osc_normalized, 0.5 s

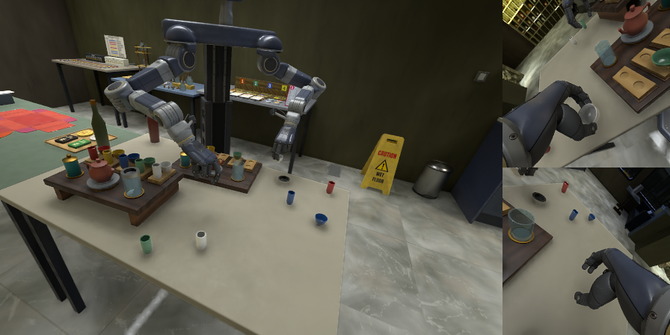R 526 -204 127, -1 0 -100, 59 81 -1, 49, tips 15 15 124, 24 79 125, 6 79 125, -10 40 66, -21 39 60. L 388 164 103, 0 0 -100, -66 75 0, 36, tips 15 -19 124, 24 -70 125, 6 -71 125, -10 -42 56, -22 -42 51. Base. Camera 1197 -340 560, -79 36 -49, 37 92 9

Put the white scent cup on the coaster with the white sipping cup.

[0.593, -0.176, -0.120, 0.004, 0.001, -0.555, -0.01, 0.000, 0.000, 0.000, 0.000, 0.000, 0.000, 0.000, 0.000, 0.000, 0.000, 0.000, 0.000, 0.000, 0.000, 0.000, -0.271, -0.333, -0.036, 0.006, -0.004, -0.415, 0.55, 0.000, 0.000, 0.000, 0.000, 0.000, 0.000, 0.000, 0.000, 0.000, 0.000, 0.000, 0.000, 0.000, 0.000, 0.000, 0.000, 0.000, 0.000]
